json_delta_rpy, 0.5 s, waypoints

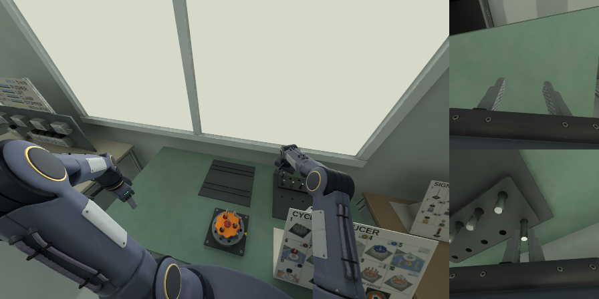R 720 -173 65, 27 -13 -96, 46 89 1, 11. L 278 500 181, 0 0 -100, 26 97 0, 60. Base. Camera 55 23 761, 73 19 -65, 25 -97 0

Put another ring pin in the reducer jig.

{"right": {"position": {"x": -6.4, "y": 6.1, "z": 36.8}, "grip": 0.00}, "left": {"position": {"x": 0.0, "y": 0.2, "z": -0.1}}, "base": {"forward": 0.1, "left": 0.1, "turn_left": 0.0}}
